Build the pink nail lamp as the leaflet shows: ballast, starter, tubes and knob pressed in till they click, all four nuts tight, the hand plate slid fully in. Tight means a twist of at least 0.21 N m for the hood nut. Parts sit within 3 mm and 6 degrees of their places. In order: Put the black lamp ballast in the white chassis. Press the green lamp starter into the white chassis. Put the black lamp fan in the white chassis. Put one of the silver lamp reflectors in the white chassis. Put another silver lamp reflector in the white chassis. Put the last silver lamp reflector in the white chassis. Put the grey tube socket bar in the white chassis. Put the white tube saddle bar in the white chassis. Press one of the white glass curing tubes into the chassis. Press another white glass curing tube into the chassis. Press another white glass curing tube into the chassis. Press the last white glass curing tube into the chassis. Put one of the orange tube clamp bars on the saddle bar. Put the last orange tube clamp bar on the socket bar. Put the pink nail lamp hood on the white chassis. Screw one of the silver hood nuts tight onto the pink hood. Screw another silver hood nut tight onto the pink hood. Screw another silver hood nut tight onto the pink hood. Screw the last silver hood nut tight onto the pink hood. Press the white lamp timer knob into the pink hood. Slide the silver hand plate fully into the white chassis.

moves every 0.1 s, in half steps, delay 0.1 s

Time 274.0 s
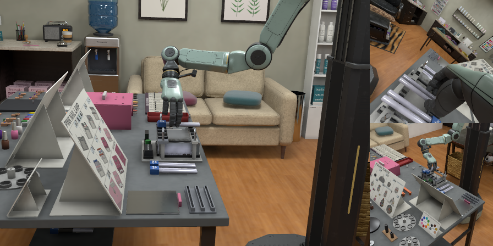C516 R491615657497600499510499400019t519538648i531576650m508576650r487551567e569551672

R498512500
R500512502
R502514500
R502518500
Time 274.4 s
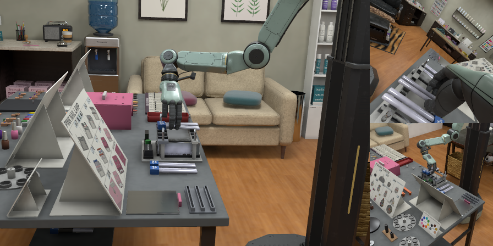C516 R491618657498600498510498401019t519538648i531576650m508576650r487551567e568550673

R500516500
hold
hold
hold
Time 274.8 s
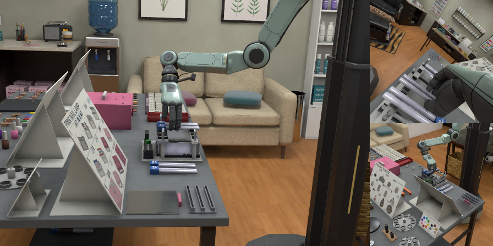C516 R491618657497600498510498401019t519538648i531576649m508576649r487551567e567550673

hold
hold
R502508498t502514496i499493498m500493497
R500502498t501500500i500499500m500499500
R500502500t500499500i500501500m500501500
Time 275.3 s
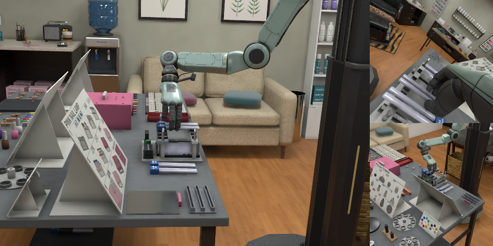C516 R491618657498600498510498401020t519537648i531576649m508576649r487551567e567550673

R502502500
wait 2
Rt500500499i500501500m500501500
hold
R500498500i500502500m500501500
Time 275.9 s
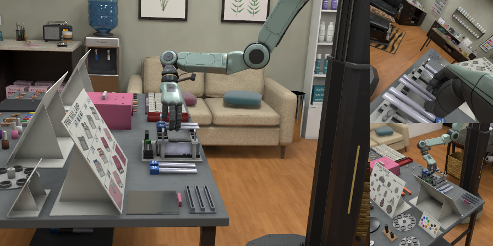C516 R491618657498600498510498401024t519535648i531578650m508578650r487551567e568550673

R500486500t501500500i500501500
R500474498i500499500
R506468484t501499501r500499503
R511468467t500498501i499500500r500498509
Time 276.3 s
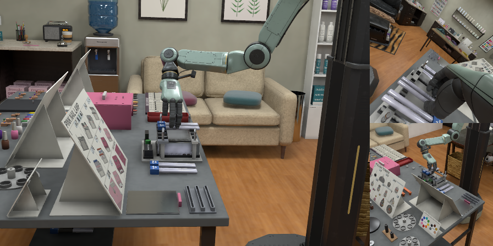C516 R491615657498600498510499401024t519535648i531578650m508579650r487551567e568550673

R522484442r500498508
R530504418i500501500r500499507
R527514404500500502500r500499505
R518518399
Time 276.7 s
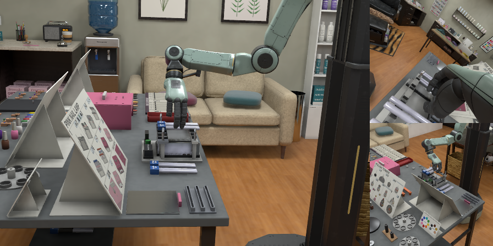C516 R496612642498600499510499401026t519533649i531579650m508579650r487549577e574553668

R506520398500500502500
R492520399
R477520401
R469522405498500502500
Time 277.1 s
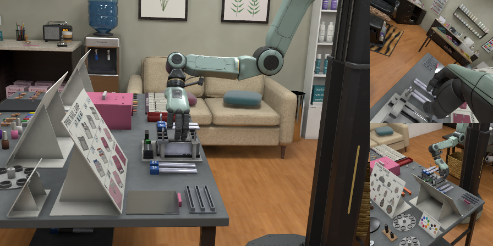C516 R496617619497600500510500401026t519533649i531579650m508579650r487548580e576554661

R464530416498500504500
R467540430
R476548456
R488548479
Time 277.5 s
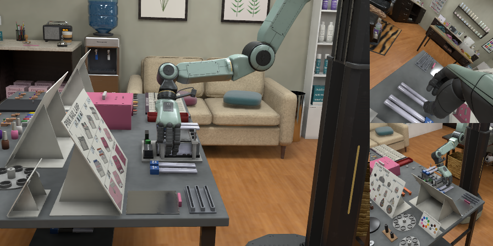C516 R489626601496600500510500401026t519533649i531579650m508579650r487548580e564547653

R495536491
R498522500
R500510502
hold
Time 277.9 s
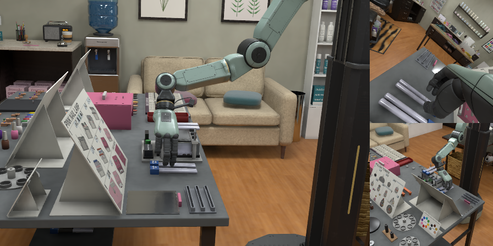C516 R488632600496600499510500401026t519533649i531579650m508579650r487548580e561546652

hold
hold
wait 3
R500508500
R500518500502500500500
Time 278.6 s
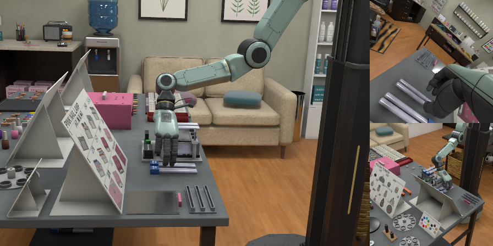C516 R488632600495600499510499401026t519533649i531579650m508579650r487548580e561546652

R500526500
R500532500
R500526500
R498514500
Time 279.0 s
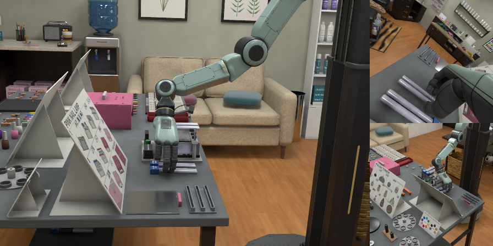C516 R488638600495600500510500401026t519533649i531579650m508579650r487548580e558544651

hold
hold
Rt500502500m500499500
Rt500505500i500496500m500495500
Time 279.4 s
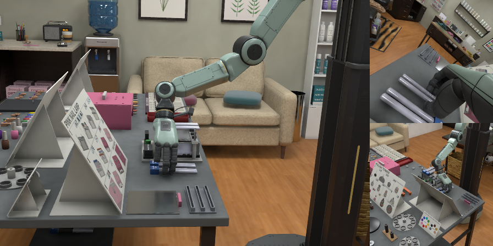C516 R488639600495600500510500401026t519533649i531579650m508579650r487548580e557543651

Rt500505500
Rt500502500i500496500m501500500
R502502502500498500500t501506499i499499500m500498499
Rt502517495i499495498m500493497r500501497
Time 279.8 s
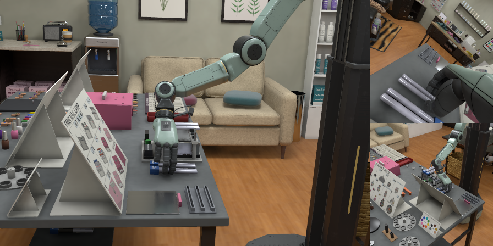C516 R488639600495600500510500401022t519535649i531576650m508577650r487548580e557543651

Rt503526491i498489496m499488495r500500496
Rt503527490i498487496m499487495
Rt503527490i498487496m499486494r500500497
Rr500500497
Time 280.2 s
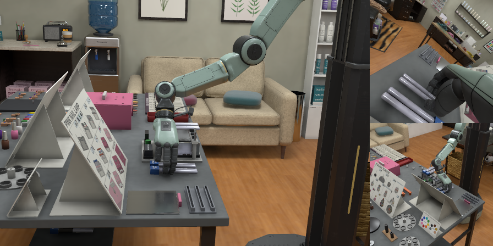C516 R488639601495600500511500401018t519538648i530576650m508576650r487548576e557543651

Rt503526491r500500497
Rr500501497
Rr500501497
R500498500
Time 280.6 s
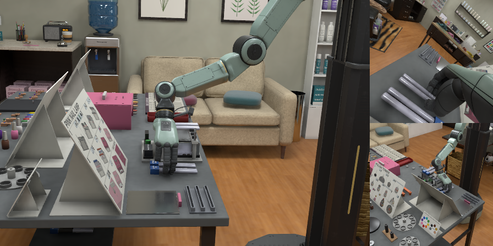C516 R488639601495600500511500401018t519538648i530576650m508576649r487549572e557543651

R500486500r500501497
R498470498
R500446500
R500426500r500502498
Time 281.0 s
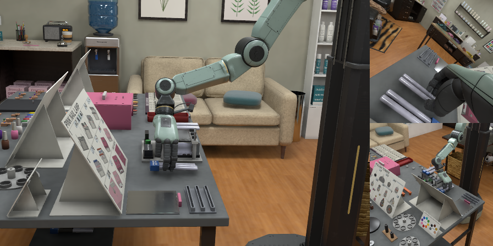C516 R488635600495600500511500401018t519538648i530576650m508576649r487550569e559545651

R501414506
R500404516
R500410538
R504426561
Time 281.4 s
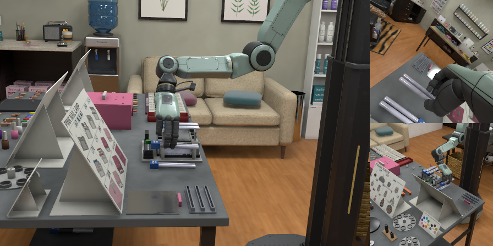C516 R488614603494600499511500401018t519538648i530576650m508576649r487552567e566549654

R506444581
R507460595500502498500
R506476601
R508490603
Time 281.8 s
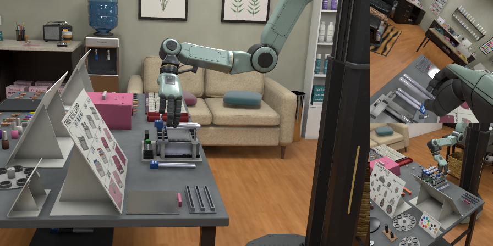C516 R490603622494600499510500400018t519538648i530576650m508576649r487552567e570551660

R507506597
R505522591
R506534567
R504544541
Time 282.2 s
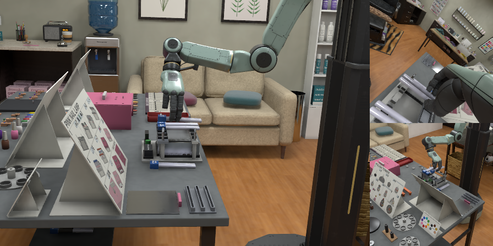C516 R492606643495600499510499400018t519538648i530576650m508576649r487552567e572552667

R502540518
R499526506
R500512502
R500504500t502526491i499487496
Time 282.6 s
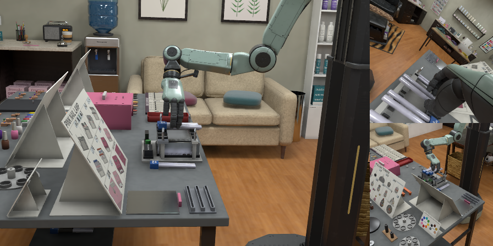C516 R492613646495600499510500400018t519538648i530576650m508576649r487552567e572552669

hold
R500500500
hold
hold
hold
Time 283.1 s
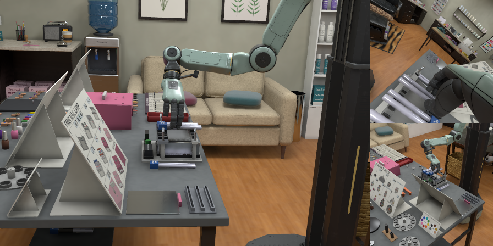C516 R492613646495600500510500400018t519538648i531576650m508576649r487552567e572552669

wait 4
R500508500
R500516500500500498500
R498516500
R498512500
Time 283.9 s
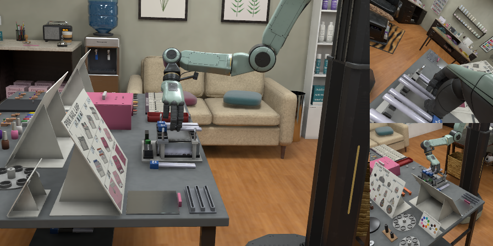C516 R492616646496600500510500400018t519538648i531576650m508576649r487552567e572552669

R500512500498500500500
R502514500
R500514500500500500500
R500514498
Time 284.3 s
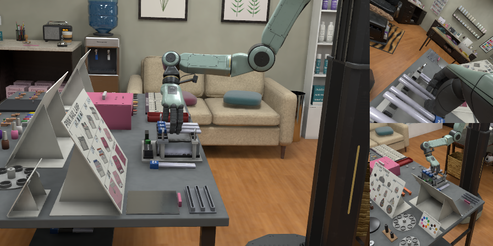C516 R492618646496600499510499400018t519538648i531576649m508576649r487552567e571552669

R502514498
R502514498
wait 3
R502508498t501514496i499494498m499493498
R502502498t501500500i500499500m500499500
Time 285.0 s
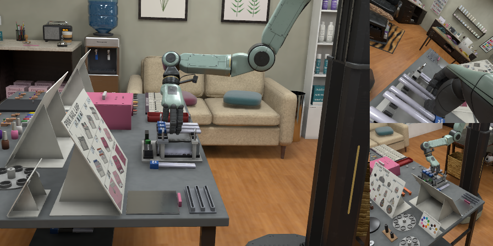C516 R492618646496600499510499400018t519538648i531576649m508576649r487552567e571551669

R502500498t500499500i500501500m500501500
hold
R502502500i500501500
hold
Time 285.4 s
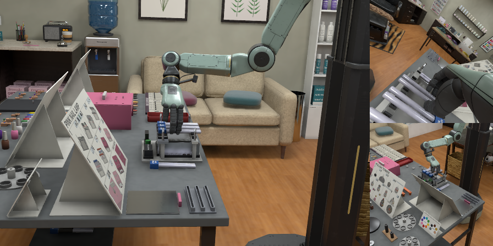C516 R492618646496600499510500400022t519535649i531577650m508577650r487552567e571552669

Rt501500500i500502500m500502500
Rt501499500i500502500
R500498500
R500488500i500499500m500500499
R500474496i500498500m500499500
R500464480t500499500r500499503
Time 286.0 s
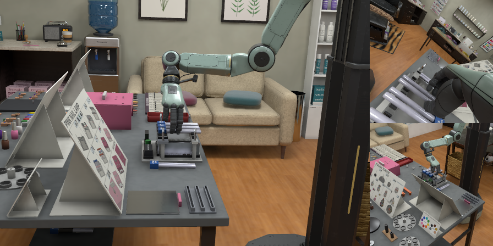C516 R492617646496600499510499401025t519535649i531579650m508579649r487552567e571552669

R500462460t500497500i500502500m500502501r500497507
R501472430r500497508
R503488406500500500500r500498508
R502514400500500502500m500501500r500499506
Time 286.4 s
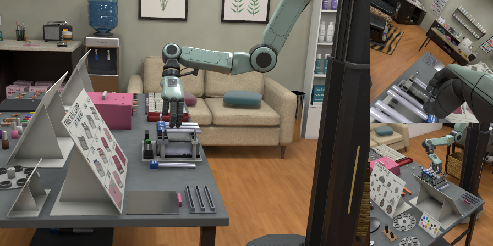C516 R492610637496600499510500400028t519532649i531579650m508580650r487549573e572552666

R501538408
R501562430
R501576452r500500501
R501572474
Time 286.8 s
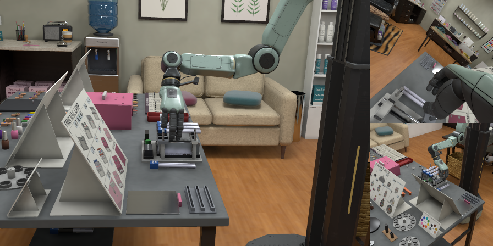C516 R492617617496600500510501401029t519532649i531580650m508580650r487548579e571552659

R501560490
R500542498500500504500
R500524500
R500510500
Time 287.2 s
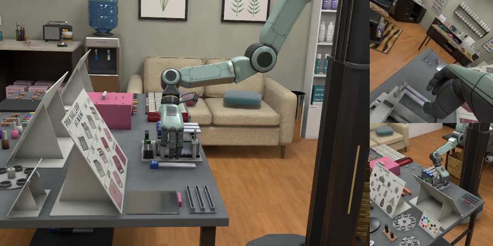C516 R492631613495600500510500401029t519532649i531580650m508580650r487548580e569550658

R500504500
hold
hold
hold
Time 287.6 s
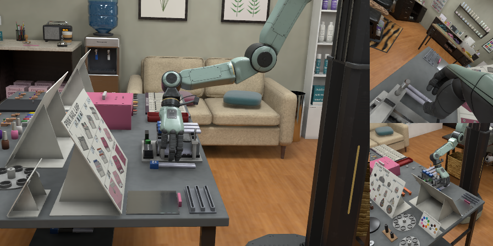C516 R492632613494600500510500401029t519532649i531580650m508580650r487548580e569550658

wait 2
R498504500504500500500
R498512500508500501500
R498524498510500499500
R498532496512500499500
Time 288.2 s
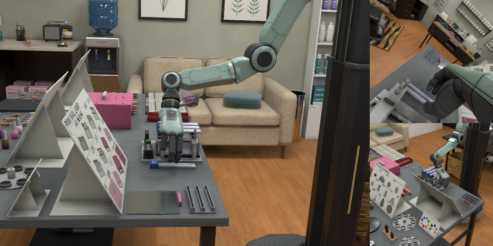C516 R492634613494600504510504401029t519532649i531580650m508580650r487548580e568550657

R498526498
R500518500
hold
hold
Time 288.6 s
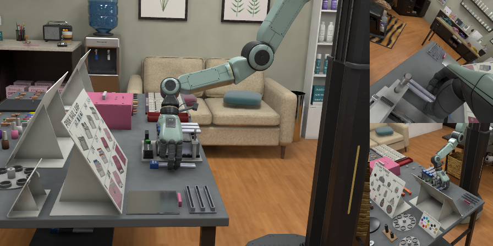C516 R492639613495600508510509401029t519532649i531580650m508580650r487548580e565549655

Ri500501500
Rt500504500i500498500m500496500
Rt500505500i500496500m500495500
Rt500505500m500495500
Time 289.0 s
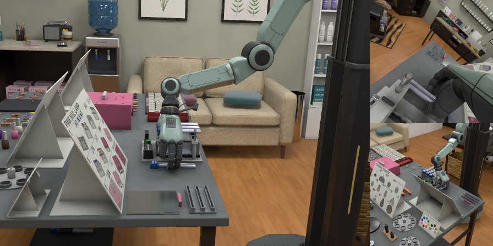C516 R492639613494600508510508401026t519534649i531579650m508578650r487548580e565549655

Rt500504500i500496500m500495500
Rt500501499i500501500m500499499
R500502500t501511497i499496499m500495498r500500498
Rt502522493i498491497m499491495r500500496
Rt503528490i498487496m499487494
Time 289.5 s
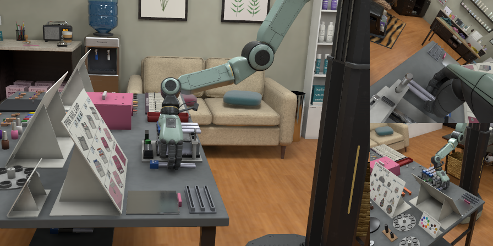C516 R492639613494600508510508401021t519536649i531577650m508576650r487548579e565549655

Rr500500496
Rt503526491m499487495r500500497
Rr500500497
Rr500501497
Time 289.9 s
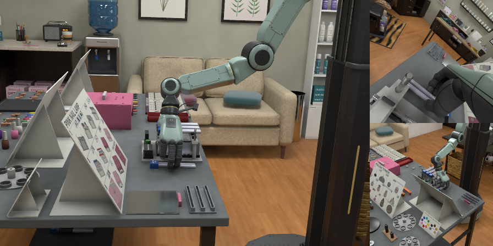C516 R492639613494600508510508401018t519538648i531576649m508575649r487548574e565549655

Rr500501497
R500492500
R500478500r500501497
R498452500
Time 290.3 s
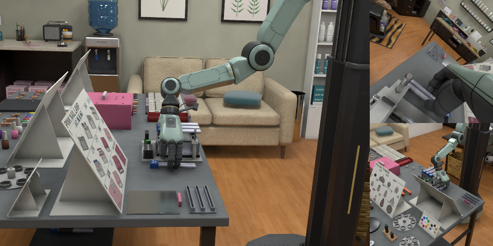C516 R492639613494600508510508401018t519538648i531576649m507575650r487549571e566549655

R498422500
R500404500t502525491r500502499
R502398500
R502406502
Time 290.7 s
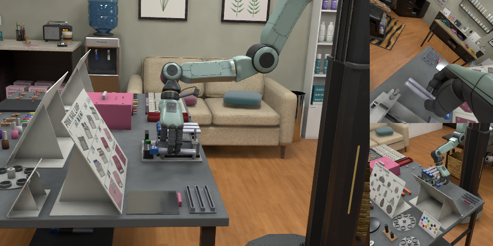C516 R492623613494599508510508401018t519538648i531576649m507575650r487551568e570551656

R501420508
R505440527
R515462554
R521478572
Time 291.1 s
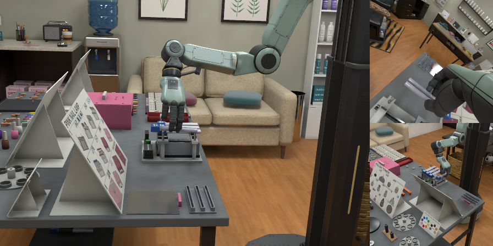C516 R493605616494599508510508401018t519538648i531576649m507575650r487552568e572552658

R523486579
R519498570
R513516551
R507534529502502500500
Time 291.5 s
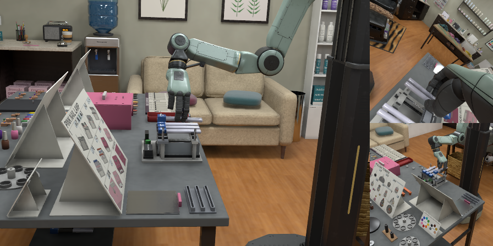C516 R497602632494600507510508401018t519538648i531576649m507575650r487552568e577554663

R503550512
R502548504
R500532500
R500516498
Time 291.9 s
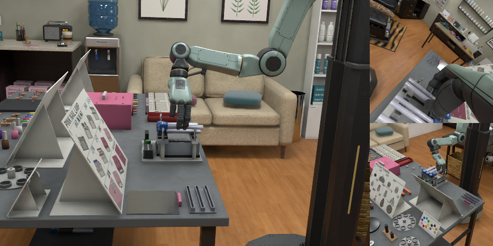C516 R498612636494599508509509401018t519538648i531576649m507575650r487552568e579555664

hold
hold
R500500500
hold
hold
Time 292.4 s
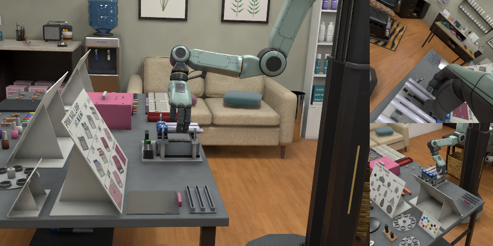C516 R498613636494599508509509401018t519538648i531576649m507575650r487552568e580555664

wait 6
R500508500496498500500
R500514500494498501500
R500514502496500502500
R502512502496500502500
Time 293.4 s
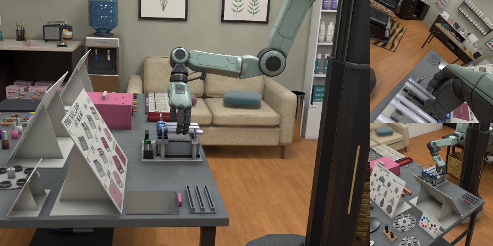C516 R498615636493600506510506401018t519538648i531576649m507575650r487552568e580555664

R502514500
R500516500
R500518500
R502518500
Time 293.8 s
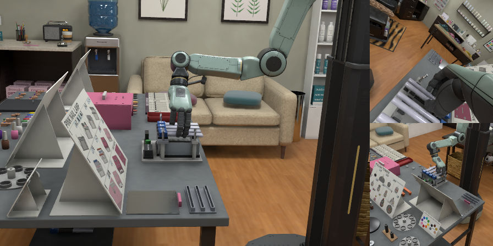C516 R498618636492600504510504401018t518538648i531576649m507575650r487552568e580555665

R502518500
hold
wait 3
R502508500t502513496i499494498m500493497
R502502500t501500500i500499500m500499500
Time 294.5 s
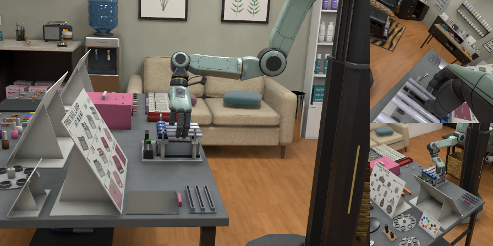C516 R498618636492600503510504401018t518538648i531575649m507575650r487552568e580555665

R502502500t500499500i500501500m500501500
hold
hold
hold
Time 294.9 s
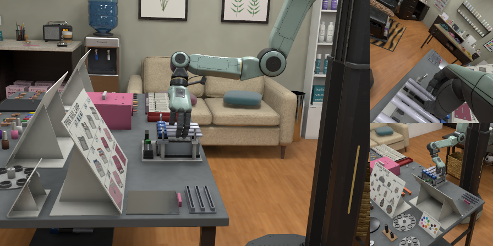C516 R498618636492600504510505401021t518536648i531577649m507576650r487552568e580555665

Rt501500500i500501500m500501500
hold
R502498500t501499500i500501500
R502486500
